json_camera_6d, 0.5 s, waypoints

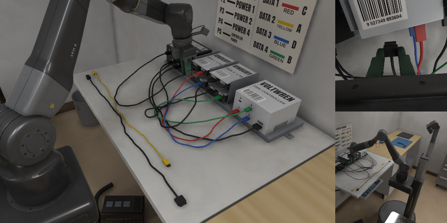R 75 -156 1046, 15 76 63, 38 55 -75, 23. Base. Camera 575, 1 -80 -59
{"arm": {"position": [0.075, -0.156, 1.046], "rotation": [0.913, -0.350, 0.211, 0.381, 0.546, -0.746], "gripper": 0.023}, "base": [0.000, 0.000, 0.000]}

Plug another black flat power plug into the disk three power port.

{"arm": {"position": [0.085, -0.138, 1.069], "rotation": [0.847, -0.433, 0.309, 0.513, 0.510, -0.690], "gripper": 0.000}, "base": [0.000, 0.000, 0.000]}
